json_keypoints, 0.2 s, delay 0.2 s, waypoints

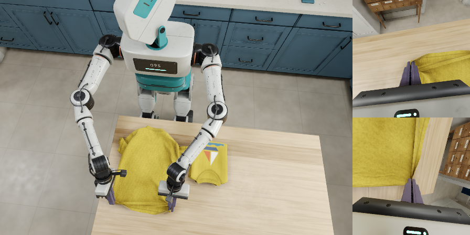R 746 -139 24, 49 7 -87, 87 2 49, 3. L 745 143 25, 50 -3 -86, -3 -100 2, 2. Base. Camera 771 170 1155, -40 -5 -92, -11 99 0
{"right": {"points": [687.6, -147.4, 128.4, 736.7, -138.9, 18.6, 756.3, -138.4, 29.8]}, "left": {"points": [684.7, 146.9, 128.8, 744.8, 131.8, 25.4, 745.4, 153.7, 24.9]}, "base": [0.0, 0.0, 0.000]}

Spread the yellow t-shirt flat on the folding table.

{"right": {"points": [689.7, -147.2, 124.1, 732.1, -138.9, 10.6, 764.8, -138.0, 29.2]}, "left": {"points": [686.2, 151.9, 123.9, 746.1, 128.9, 20.7, 747.1, 166.8, 19.8]}, "base": [0.0, 0.0, 0.001]}
